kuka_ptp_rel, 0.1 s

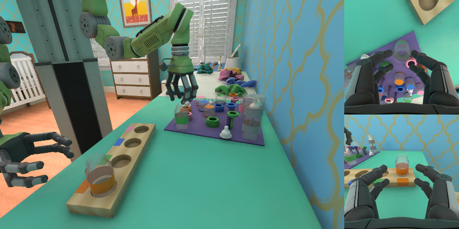R joints -1 -5 17 65 -110 67 151, 551 19 97, 51 85 -14, 86 -52 0, 61, tips 18 -38 147, 18 38 147, -18 38 147, -18 -38 147. L joints 33 -21 65 67 57 -144 42, 399 406 133, 0 0 -100, -95 -32 0, 39, tips 19 28 147, 18 -27 147, -18 -27 147, -18 27 146. Torso joints 717. Base. Camera 925 160 322, -85 33 -40, 38 92 -5

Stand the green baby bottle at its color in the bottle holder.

R: GRIP(60.8)
L: PTP_REL {A1 -0.01, A2 0.16, A3 -1.47, A4 0.61, A5 -1.09, A6 1.43, A7 -1.08}
L: GRIP(39.5)
